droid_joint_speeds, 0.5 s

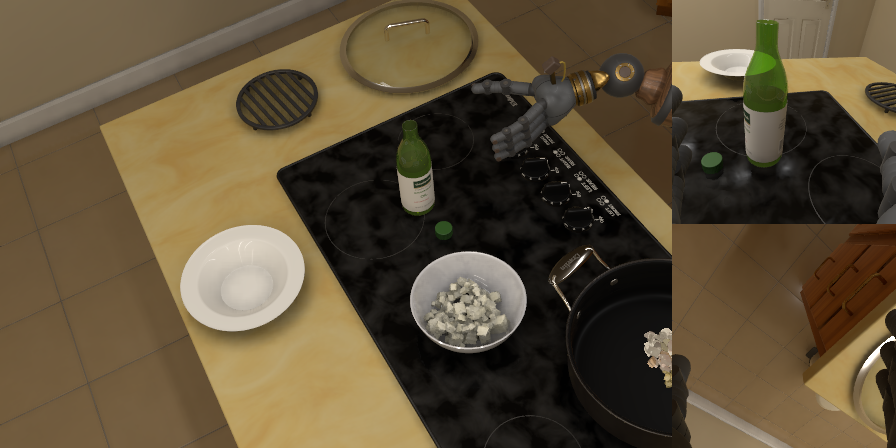R joints 53 0 62 0 -114 -90, 699 -237 1114, 0 0 -100, 0 100 0, 126, tips 0 -75 145, 23 74 147, 0 74 147, -23 74 147. L joints -1 6 105 131 37 -37, 639 377 1088, 87 47 -14, 47 -88 0, 126, tips 0 75 145, 23 -74 147, 0 -74 147, -23 -74 147. Torso joints 916. Camera 374 1455 2244, 31 -54 -79, -93 -33 -14

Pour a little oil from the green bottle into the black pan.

[0.00, 0.00, 0.00, 0.00, 0.00, 0.00, 0.00, 0.000, 0.000, 0.000, 0.000, 0.000, 0.000, 0.000, 0.000, 0.000, 0.000, 0.000, 0.000, 0.25, -0.02, -0.58, -0.71, -0.06, 0.74, 0.26, 0.000, -0.034, 0.001, 0.000, 0.044, 0.001, 0.000, 0.044, 0.001, 0.000, 0.044, 0.001, 0.000]
